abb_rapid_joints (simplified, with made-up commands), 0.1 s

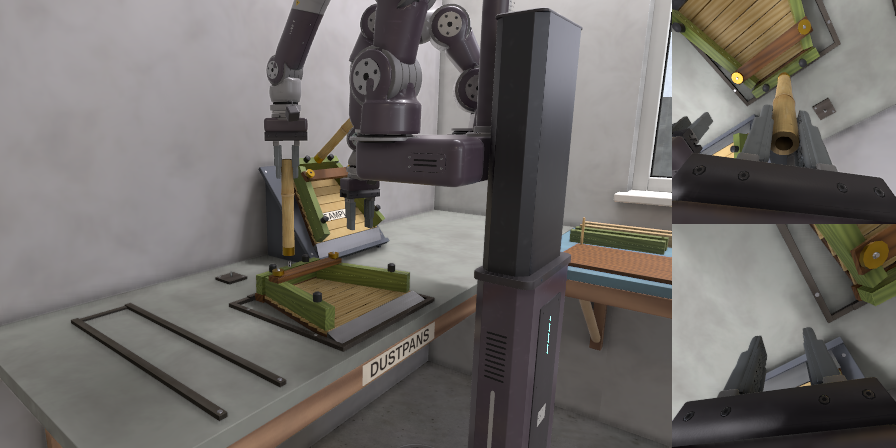R joints -31 27 47 104 -2 3 55, 302 -44 134, 0 0 -100, 37 93 0, 44. L joints -2 -15 61 100 0 34 -42, 341 177 284, 1 0 -100, 70 71 0, 27. Torso joints 830. Base. Camera -456 922 388, 64 -74 -20, -75 -66 0
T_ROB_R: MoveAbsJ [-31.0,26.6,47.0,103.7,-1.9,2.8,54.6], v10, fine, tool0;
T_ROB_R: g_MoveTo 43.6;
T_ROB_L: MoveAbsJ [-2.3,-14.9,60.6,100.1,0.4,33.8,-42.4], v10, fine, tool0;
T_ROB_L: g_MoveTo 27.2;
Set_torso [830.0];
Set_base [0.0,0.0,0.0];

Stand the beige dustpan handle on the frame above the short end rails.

T_ROB_R: MoveAbsJ [-31.0,25.2,46.9,104.4,-1.7,3.6,54.3], v60, fine, tool0;
T_ROB_L: MoveAbsJ [-2.4,-14.8,60.6,99.6,0.3,34.6,-42.6], v40, fine, tool0;
T_ROB_L: g_MoveTo 0.0;
Set_torso [823.5];
Set_base [-0.1,-0.1,0.0];
